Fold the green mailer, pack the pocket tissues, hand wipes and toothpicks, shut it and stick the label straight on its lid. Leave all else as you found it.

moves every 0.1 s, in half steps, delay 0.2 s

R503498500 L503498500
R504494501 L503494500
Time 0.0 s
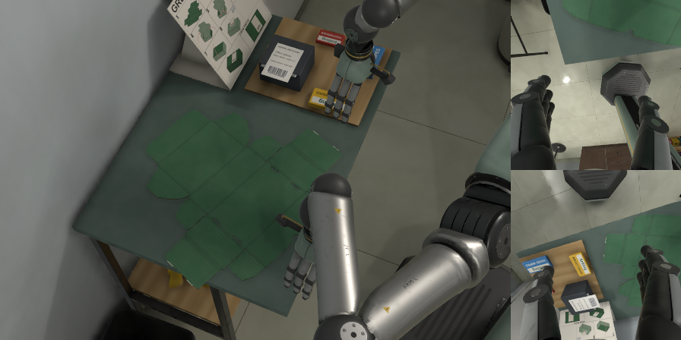C560 R545837497501600500442500419126t500425645i523574647m500574647r477574647e608745534 L519853399500600500559500581126t500576645i523426647m500426647r477426647e527770328

R504484501e498486499 L503482500e499482502
R502476501e497478500 L502476501e498472503
R502482501e496482499 L503480502e498478503
R504494501
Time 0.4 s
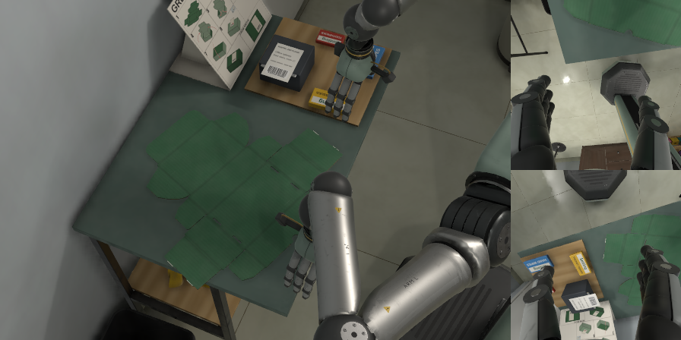C560 R545834497501600500442500419126t500425645i523574647m500574647r477574647e608744534 L519851399500600500559500580126t500576645i523426647m500426647r477426647e527769328

L503498500
hold
hold
hold
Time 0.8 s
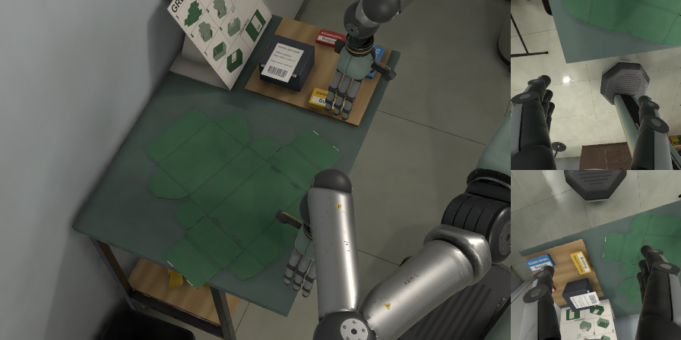C560 R545833498501600500442500419126t500425645i523574647m500574647r477574647e608741534 L519850399500600500559500580126t500576645i523426647m500426647r477426647e527767328

B498503503
B492511513
B482523527
B473534540
B467542548
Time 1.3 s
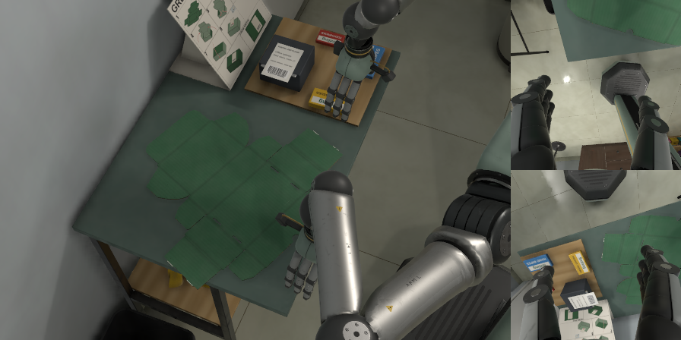C560 R544833495501600499443500418126t500425645i523574647m500574647r477574647e606741531 L519849396500600500558500581126t500576645i523426647m500426647r477426647e528767324

B467542550
B470538545
B476531537
B485519523
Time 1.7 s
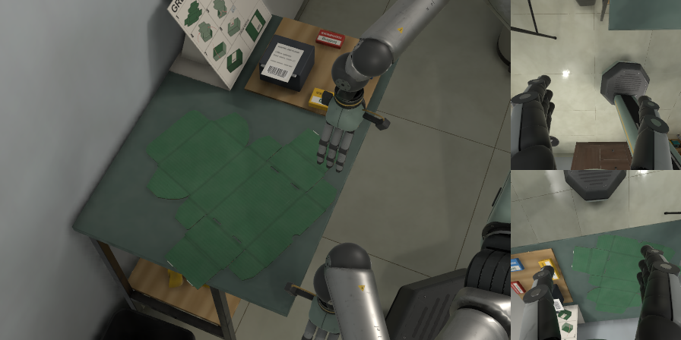C560 R537833458501600501455501411126t500425645i523574647m500574647r477574647e593741505 L525850358500600501547499588126t500576645i523426647m500426647r477426647e544768289

hold
hold
hold
hold
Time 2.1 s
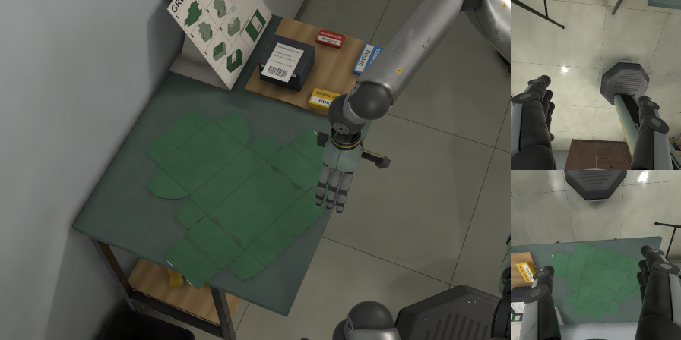C560 R535833439501600500461501408126t500425645i523574647m500574647r477574647e588741490 L531849338499600501540499592126t500576645i523426647m500426647r477426647e554766271

hold
hold
hold
hold
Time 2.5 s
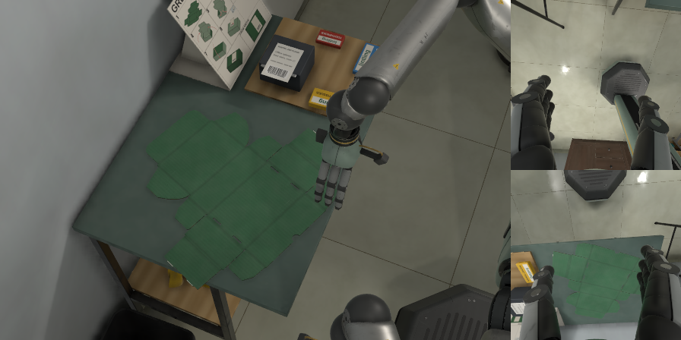C560 R534833441501600500461500408126t500425645i523574647m500574647r477574647e588741490 L531849339500600500540500592126t500576645i523426647m500426647r477426647e555767271

hold
hold
hold
L500498500502498501500
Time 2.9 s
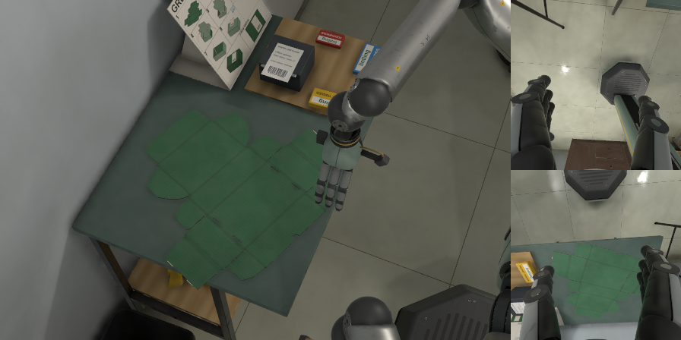C560 R534833441501600500461500408126t500425645i523574647m500574647r477574647e588741490 L531849339500600500540500592126t500576645i523426647m500426647r477426647e554767271

L492498504502492501500
L482498511500484503500
L471498516502476504500
L460498520505468506500
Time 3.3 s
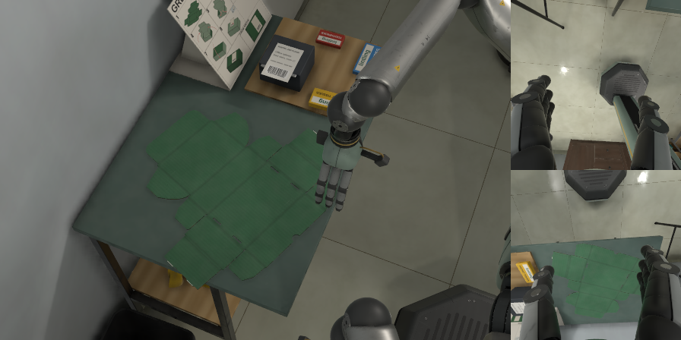C560 R534833440501600500461500408126t500425645i523574647m500574647r477574647e588741490 L530849339499600501538499593126t500576645i523426647m500426647r477426647e554767271

L452498522507462508500
L443500527507456508500
L431500533508450509500
L423500537511444513500
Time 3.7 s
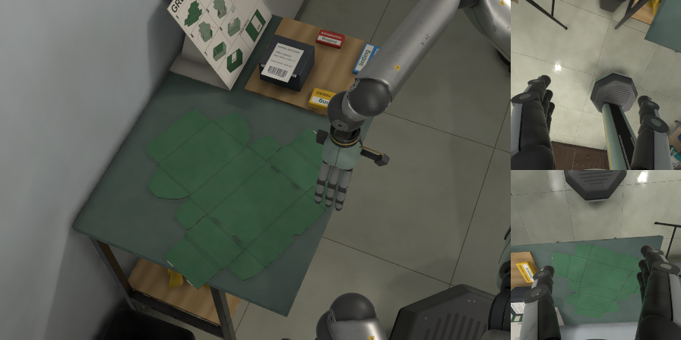C560 R534833441501600500461500408126t500425645i523574647m500574647r477574647e588741490 L521849343495600504516497599126t500576645i523426647m500426647r477426647e551764274

L415500541515440513500
L408500547518438513500e468484541
L402502552519434514500e463480550
L397502556524430515500e461490553
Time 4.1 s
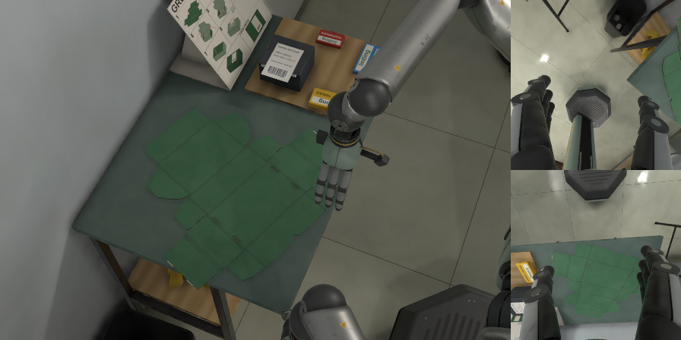C560 R534833441501600500461500408126t500425645i523574647m500574647r477574647e588741490 L503850351486599508475489596126t500576645i523426647m500426647r477426647e545760282

L395504562528430513500e458498556
L394504566532430514500e458506556
L395504572535432513500e458510561
L401506574538434513500e459516562
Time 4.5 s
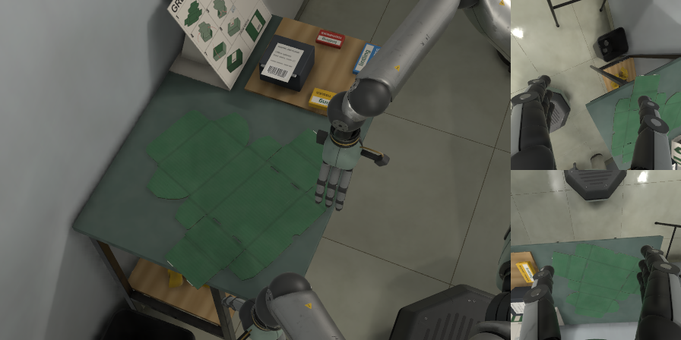C560 R534833440501600500461500408126t500425645i523574647m500574647r477574647e588741490 L481851364472595513434471569126t500576645i523426647m500426647r477426647e536757293

L405506579541436512500e461520566
L411508581544438510500e464526565
L418508581547442507500e466532562
L426508577548444506500e469534562
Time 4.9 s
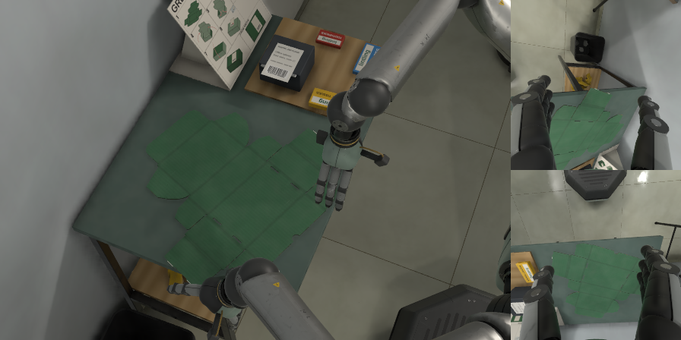C560 R534833440501600500461500408126t500425645i523574647m500574647r477574647e588741490 L458853380456587521414452518126t500576645i523426647m500426647r477426647e528760307

L435508574546450504500e473536560
L443508574546454504500e477540558
L452508569545458503500e481540553
L460508560542464501500e484538548
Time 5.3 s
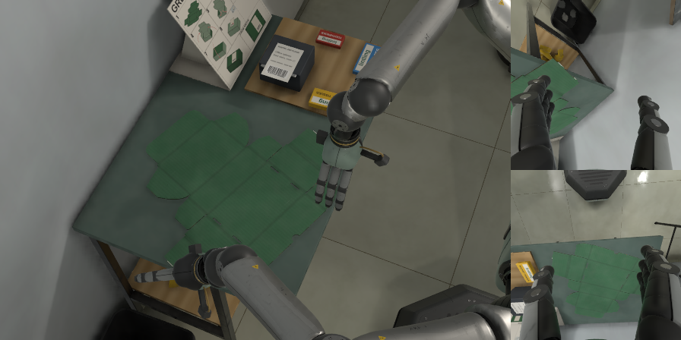C560 R534833440501600500461500408126t500425645i523574647m500574647r477574647e588741490 L440855397443577528419453466126t500576645i523426647m500426647r477426647e521766320

L468506553539468501500e488536543
L476506547534472501500e492534538
L483504540530478500500e495528531
L487502531523484499500e495524526
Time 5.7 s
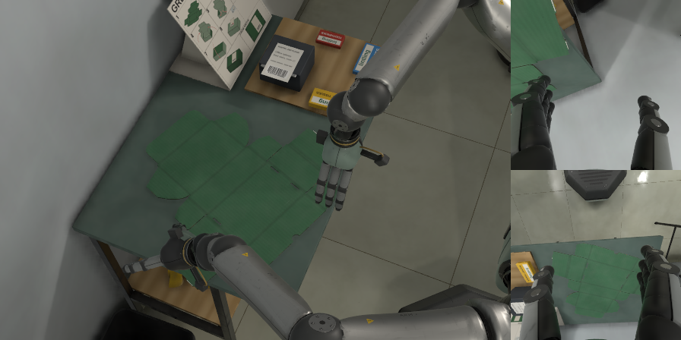C560 R534833440501600500461500408126t500425645i523574647m500574647r477574647e588741490 L430857411434568533434470431126t500576645i523426647m500426647r477426647e518774330

L492502521517488500500e496520522
L496500512512492501500e499510514
L501500506e499506512
Le501504506
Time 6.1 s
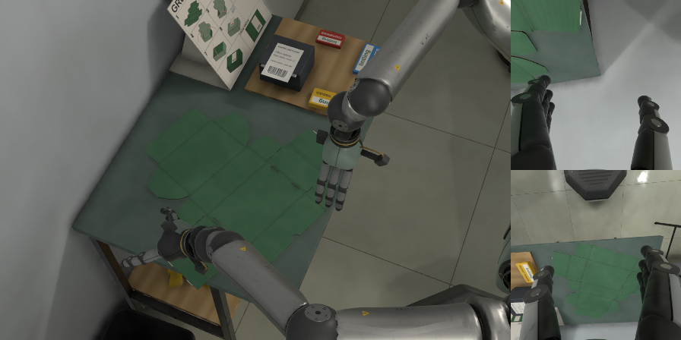C560 R534833440501600500461500408126t500425645i523574647m500574647r477574647e588741490 L427858418430562536444484419126t500576645i523426647m500426647r477426647e517779335

hold
hold
L502498501
hold
R501502508502500501500t500502500i500498500m500498500r500498500 L504504505t500498500i500502500m500502500r500502500
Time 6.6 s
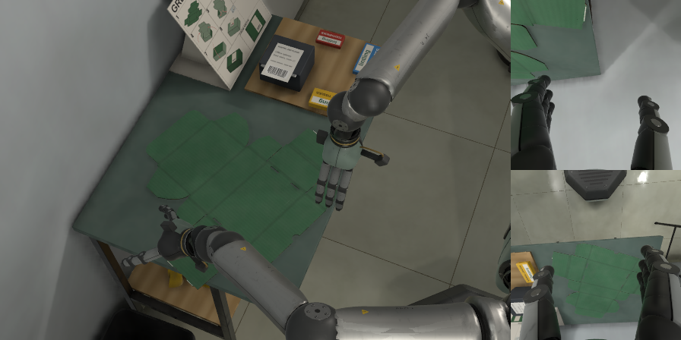C560 R534833440501600500461500408126t500425645i523574647m500574647r477574647e588741490 L426859418429561536445486418126t500576645i523426647m500426647r477426647e517779336

R490516537505502506500t500505500i500495500m500495500r500495500 L502526521t500494500i500506500m500506500r500506500e495540524
R480528567509504512500t500508500i500492500m500492500r500492500 L499550534501502498500t500491500i500509500m500509500r500509500e495558536
R475536584511506513500t500510500i500490500m500490500r500490500 L501560526t500490500i500510500m500510500r500510500
R474536585512506514500t500510500i500489500m500489500r500489500 L504554515t500490500i500510500m500510500r500510500
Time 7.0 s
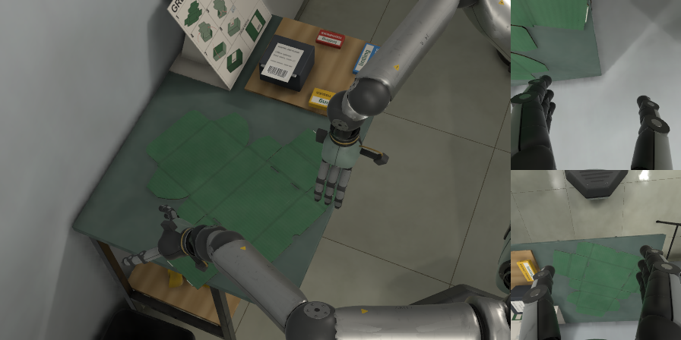C560 R533835444499600502461501408126t500427645i523571647m500571647r477571647e588742491 L426861420429561537445486418126t500573645i523429647m500429647r477429647e516782337

R475536581513504512500t500508500i500489500m500489500r500489500 L508550506t500492500i500510500m500510500r500510500
R477534578513504512500t500507499i500489499m500489499r500489499 L508544503t500493500i500511500m500511500r500511500
R476534579512504514500t500506500i500489500m500489500r500489500 L506526499t500494500i500511500m500511500r500511500
R475536578512504514500t500506500i500489500m500489500r500489500e503518517 Lt500494500i500511500m500511500r500511500
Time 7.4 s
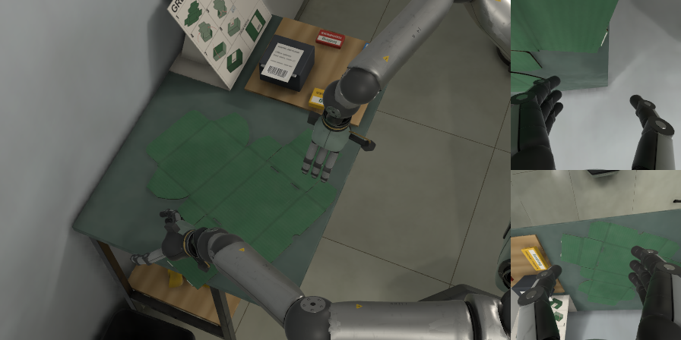C560 R526843462490599510457505410103t500438646i523558647m500558647r477558647e590745497 L426874425430561537444487418103t500562646i523441647m500441647r477441647e516791343

R475536578512506514500t500507499i500489500m500489500r500489500 L502498501t500493500i500511500m500511500r500511500
R476536579514506515500t500509500i500495500m500495500r500495500 Lt500492499i500511500m500511500r500511500
R475538581514504515500t500510500i500495500m500495500r500495500 Lt500491499i500512500m500512500r500512500
R475538578512504514500t500510500i500496500m500496500r500496500e501556533 L503496500t500490500i500505500m500505500r500505500
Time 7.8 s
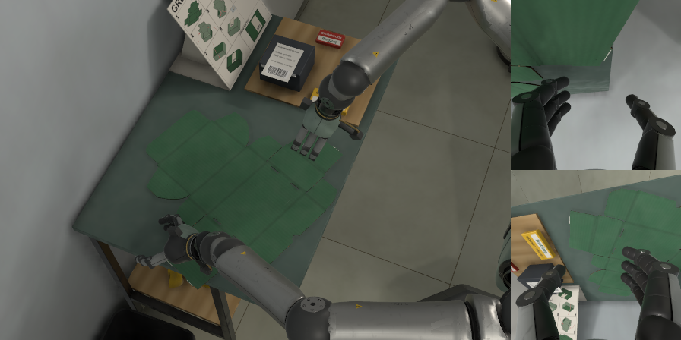C560 R520851479481596519453509412084t500444645i523545647m500545647r477545647e591749501 L427878425430561537445487418083t500556646i523454647m500454647r477454647e517794344

R475538581512504514500t500510500e503570540 Lt500490500i500505500m500505500r500505500
R477540582512504514500t500502500i500497500m500497500r500497500e503560530 Lt500490500i500504500m500504500r500504500
R476538579512506514500t500512499i500492499m500492499r500492499 Lt500490500
R477538572513504512500t500501500i500499500m500499500r500499500e500552517 Lt500497499
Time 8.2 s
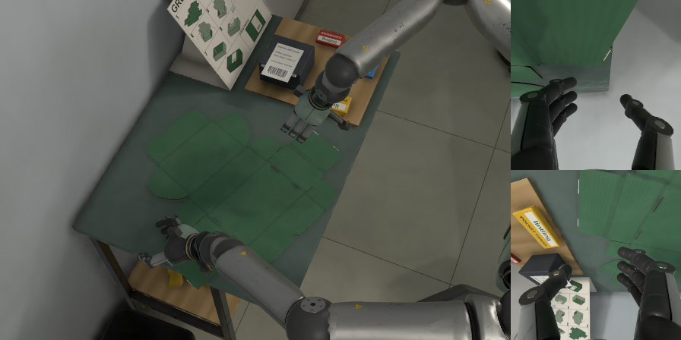C560 R513859497472592529449511415068t500455645i523540647m500540647r477540647e592760508 L427878425430561537445487418064t500546645i523463647m500463647r477463647e517794344

R482546551510502510500t500501499e497558515 Lt500488498i500507499m500507499r500507499
R488558533505502506500t500499499 Lt500498500i500501500m500501500r500501500
R493564512502502504500t500500499i500502500m500502500r500502500 Lt500497500i500501500m500501500r500501500
R497560498t500501500 Li500497500m500497500r500497500
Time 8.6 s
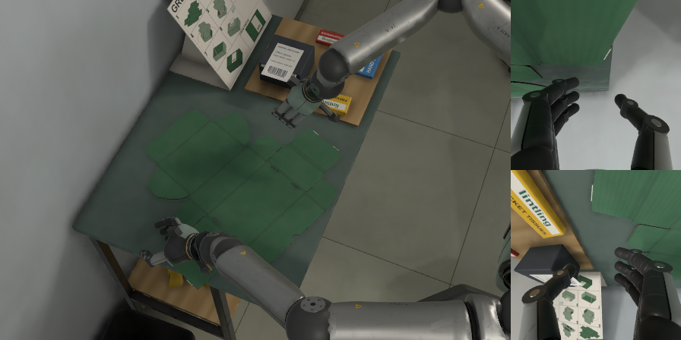C560 R508869512466586537446514417060t500459645i523537647m500537647r477537647e593770513 L427878425430561537445487418052t500537645i523468647m500468647r477468647e517794343

R499534494
R502508497
hold
hold
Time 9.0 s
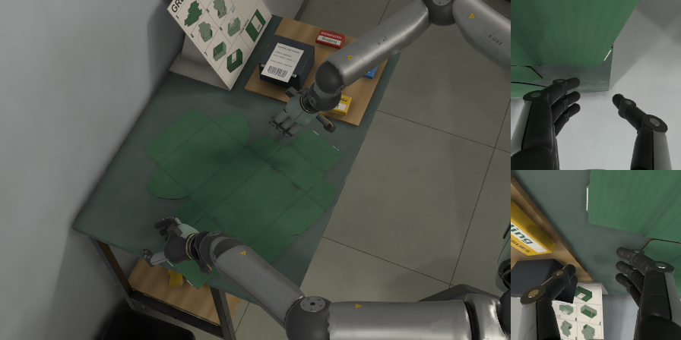C560 R506881514465586538445514418062t500459645i523539647m500539647r477539647e590778512 L427878425430561537444487418049t500535645i523468647m500468647r477468647e517794343

hold
hold
R502498497 L504498498
hold
L502496497
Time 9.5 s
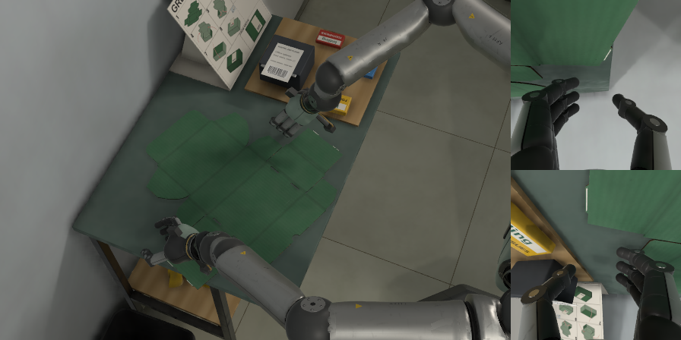C560 R506881513465586538445514418062t500460645i523539647m500539647r477539647e590778512 L427878425430561537444487418050t500535645i523467647m500467647r477467647e517794343

hold
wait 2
R503500500 L503500500
R503504500 L503504500
R503508500 L503508500
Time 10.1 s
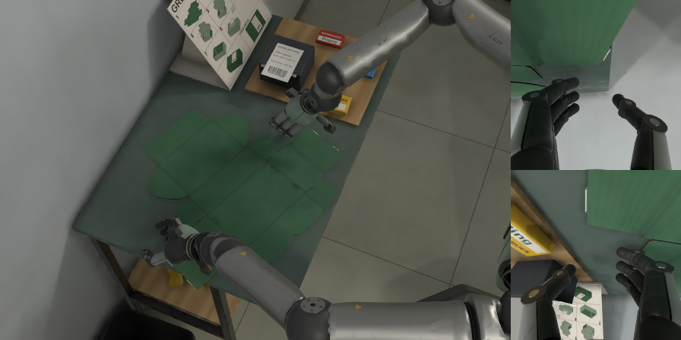C560 R506881513465586538445514418062t500460645i523539647m500539647r477539647e590778512 L427878424430561537445487418050t500535645i523467647m500467647r477467647e517794343

R503510500 L503510500
R501510498 L501508498
R503498500 L503498500
L503494500
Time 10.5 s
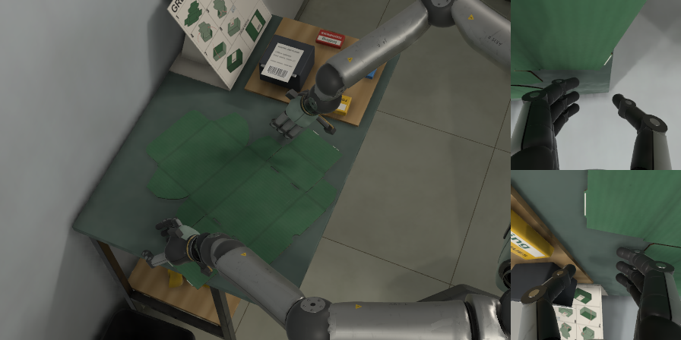C560 R507882513465586538445513418062t500460645i523539646m500539647r477539647e590779512 L427880425430561537445487418050t500535645i523467647m500467647r477467647e517795344

R502498501
hold
hold
hold
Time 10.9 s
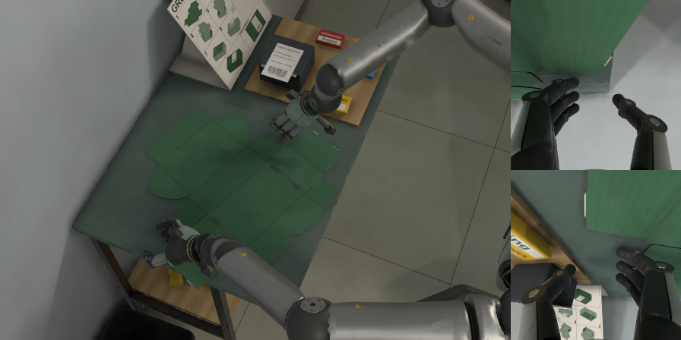C560 R507882513465586538445513418062t500460645i523539646m500539647r477539647e590780512 L427880425430561537445487418050t500535645i523467647m500467647r477467647e517795344

R502498497 L504498501
R502498484500500497500 L516498509499500502500
R504498471499498494500i500501500 L530498517
R507498470498488493500 L537498510497498498500
R511498478496478492500 L542498496495494494500
R521500485494478491500 L547496477491490488500
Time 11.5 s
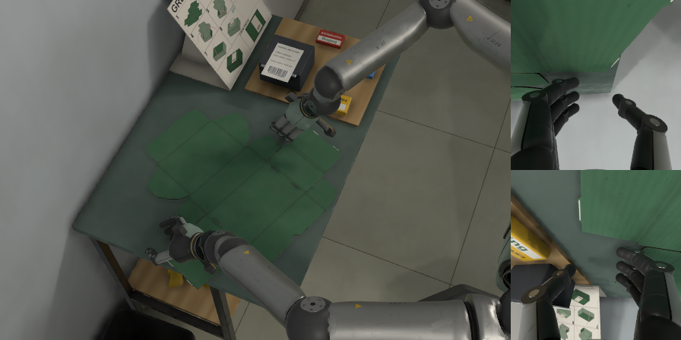C560 R507882510466586537445514418062t500460645i523538646m500539647r477539647e589779511 L430880427430561537445486418050t500535645i523467647m500467647r477467647e517795344

R532500484492482487500 L550498462489488484500
R545502479492492484500 L552498456489488482500e498478486
R553502475491500481500 L555500456488488479500e500480493
R557502473491502481500 L554498458488486479500e498482496
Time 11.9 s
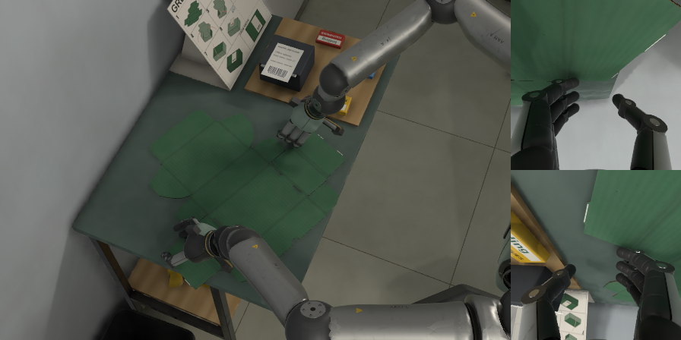C560 R511883506468590529459514410062t500460645i523539646m500539647r477539647e592778513 L439880423433568529449485415050t500535645i523467647m500467647r477467647e516792340

R555502476493502485500 L556500462487486478500
R535500486496502492500 L558500461487486478500
R514498495 L561500465489486477500
L561502468489486477500
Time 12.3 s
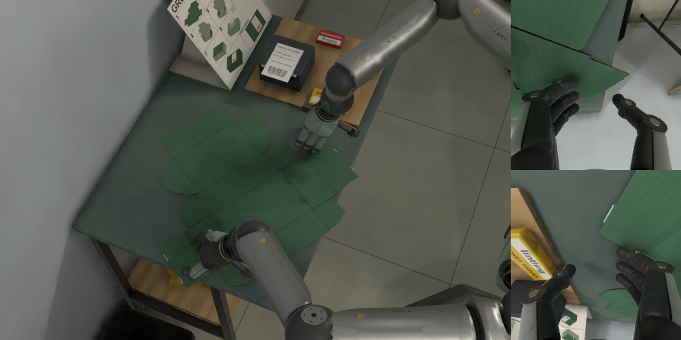C560 R523883501480595524461514409062t500460645i523539646m500539647r477539647e593776515 L451880413442580517454485412050t500535645i523467647m500467647r477467647e516787338

L560502470489488477500
L561502471489492477500e498492509
L561502471489496477500e500488507
Re493496492 L563500472490496480500e498494503
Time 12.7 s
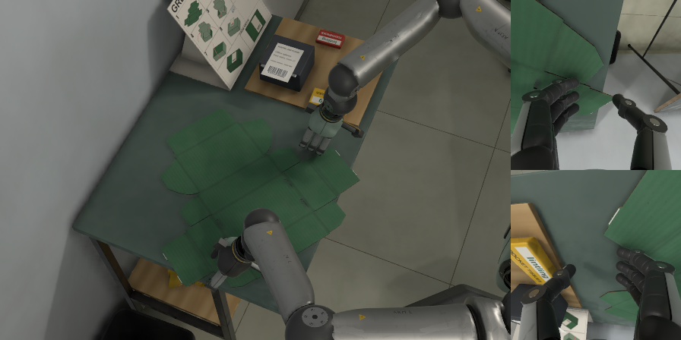C560 R524883500481595523461514409062t500460645i523539646m500539647r477539647e594776515 L464881406455589506460486409050t500535645i523467647m500467647r477467647e516786337

R500494500 L556496474491496481500
R493470502 L529470487
R490448497 L500446500501500496500
R500452460494500501500 L486450512511500498500
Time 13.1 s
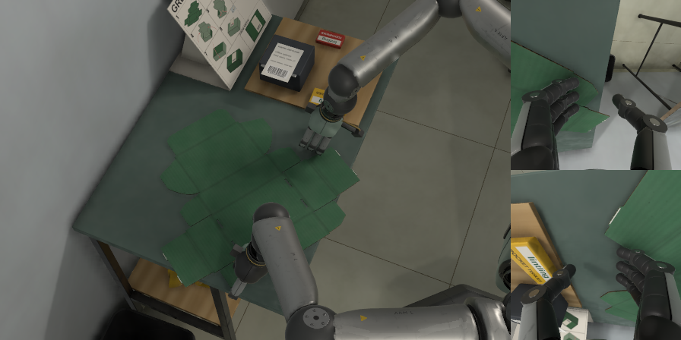C560 R524883500481595523461514409062t500460645i523539646m500539647r477539647e594775515 L477881401469595498461485409050t500535645i523467647m500467647r477467647e516783336

R515472419487500501500 L487470518524500498500
R520480398486500502500 L486480519530500497500
R521482394486500502500e488494489 L486480519531500498500
R523482395486500502500e485494487 L487480521531500498500
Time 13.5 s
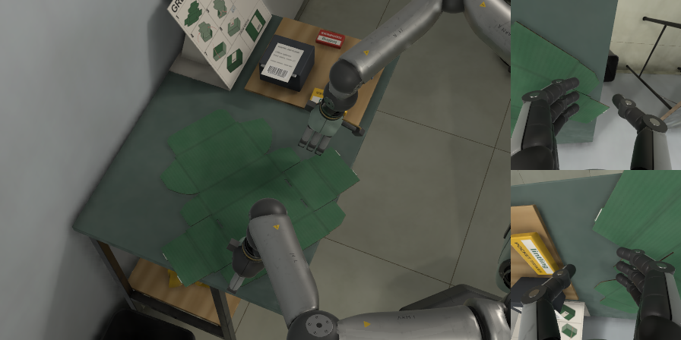C560 R524875492481596519461510409062t500460645i523539646m500539647r477539647e594771514 L476873403471595506460494408050t500535645i523467647m500467647r477467647e517780331

R524482401485502504500e487498488 L489482519531502498500
R529486400486500502500e483502485 L489482519533502499500
R534488401489500502500e477500478 L490482517533500499500
R543492405e471498471 L490480517531500498500
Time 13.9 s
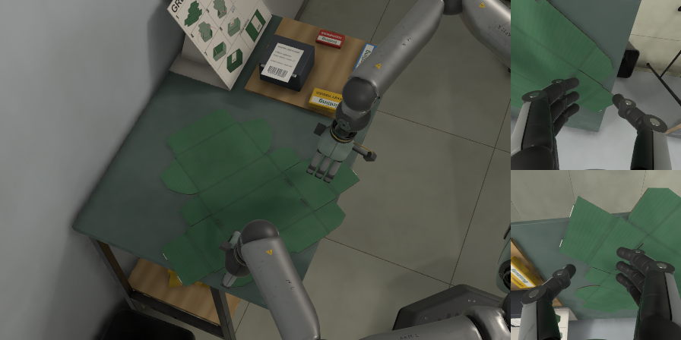C560 R529871470478597509460499408062t500460645i523539646m500539647r477539647e592770512 L472868407472592528460515410050t500535645i523467647m500467647r477467647e519783320

R553496408e466500465 L488482516528500499500
R556498410498500499500e462498457 L493490510517500500500
R553500418e461498452
R535500449 L503498502502500501500
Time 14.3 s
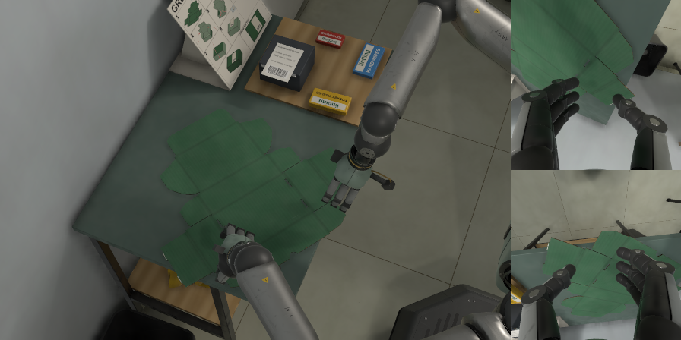C560 R538869448478597504460495409062t500460645i523539646m500539647r477539647e586769505 L469864412473584548460536415050t500535645i523467647m500467647r477467647e521787311

hold
hold
hold
hold
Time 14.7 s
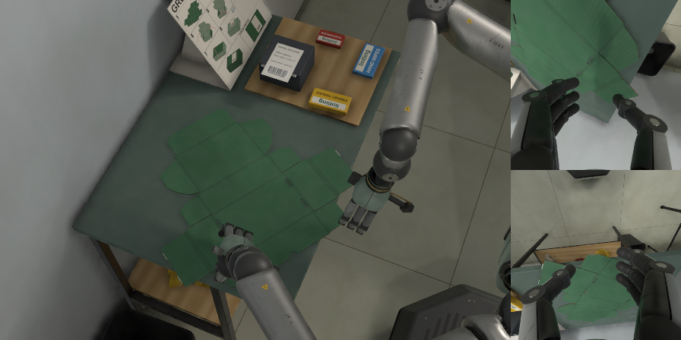C560 R546869437478598504460495409062t500460645i523539646m500539647r477539647e580769498 L469864412473582550460538417050t500535645i523467647m500467647r477467647e522787310

hold
hold
hold
L503496502
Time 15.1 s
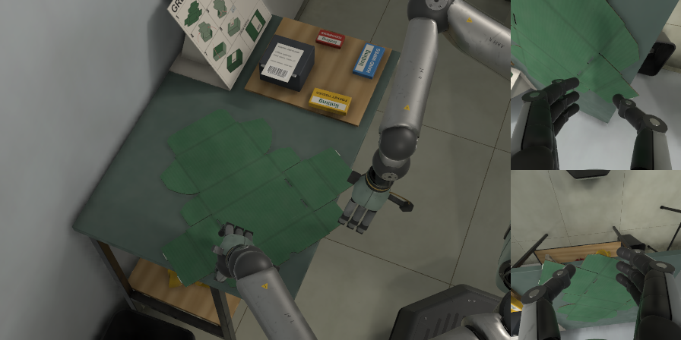C560 R546869437478598503460494409062t500460645i523539646m500539647r477539647e580769499 L469864412473582550460538417050t500535645i523467647m500467647r477467647e522787310

hold
hold
hold
R487498538504504501500 L475500517495504514500
R472496579507510500500 L447500535491508528500
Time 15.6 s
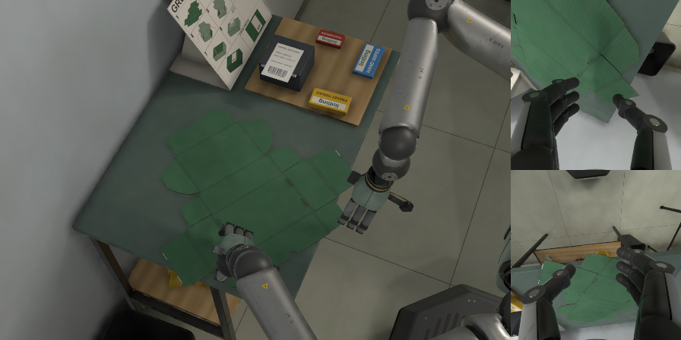C560 R546869437478598503460494409062t500460645i523539646m500539647r477539647e580769499 L469864412473582550460538417050t500535645i523467647m500467647r477467647e522787310

R466496594508512499500 L438500544489510532500e482498559
R466496594510512500500 L436500543489510532500e483496560
R466496589512510501500 L436498540491510533500
R466496589512510501500 L437498538489510534500
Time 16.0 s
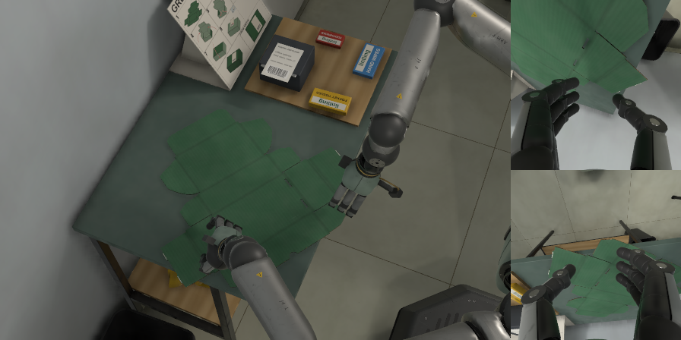C560 R540869450479597509455499411062t500460645i523539646m500539647r477539647e585768504 L459864418463580548451527417050t500535645i523467647m500467647r477467647e519787318

R466496589510512500500e513494512 L439498539489508534500
R466496589510512500500 L440500540491508533500
R464496590510512500500 L440500540489510534500
R468498588510512500500 L444504536491508533500
